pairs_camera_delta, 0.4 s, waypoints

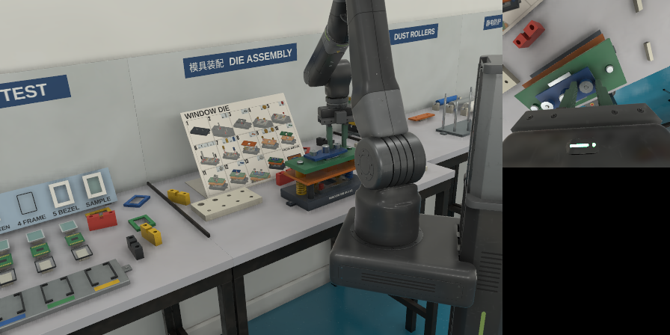R 272 -75 1401, 7 93 36, 99 -11 9, 34. Base. Camera 600, -7 -93 -35

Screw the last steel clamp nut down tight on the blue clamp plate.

position x=+0 y=-1 z=+0 rotation rx=-3.5 ry=-45.0 rz=-16.9 | base forward=+0 left=+0 turn_left=+0.0
